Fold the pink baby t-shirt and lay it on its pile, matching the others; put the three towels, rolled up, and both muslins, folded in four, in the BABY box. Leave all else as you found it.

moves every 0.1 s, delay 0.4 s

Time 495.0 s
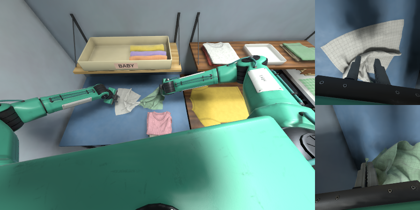C560 R511663389483575563496564423003e601578338 L421679366510593535530464588030e362584284

R500492494497495516500
R500493495497495515500
R500495497499497509500 L500499499
R500498498500499503500
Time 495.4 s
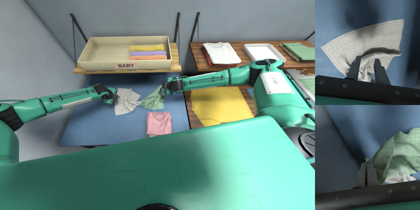C560 R511660387461572557489558419003e612578332 L421679367509593535530464588030e362584284

hold
hold
hold
hold
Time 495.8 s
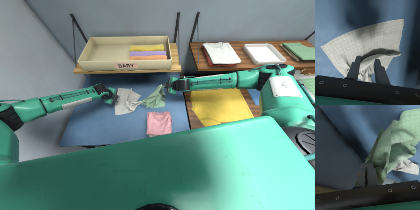C560 R511658385444565551484552416003e619580326 L420679367509593535530464588030e362584284

hold
hold
hold
hold
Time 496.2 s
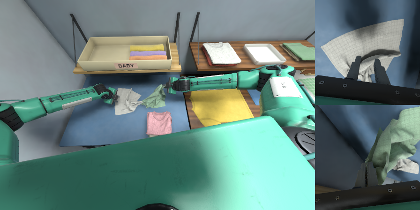C560 R511658385443565551484552416003e619580326 L420679367509593535530464588030e362584284

hold
hold
hold
hold
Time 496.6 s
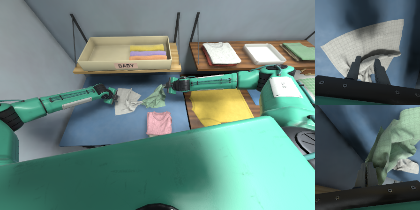C560 R511658385443565551484552416003e619580326 L420679367509593535530464588030e362584284

hold
hold
hold
R499511500499501495500
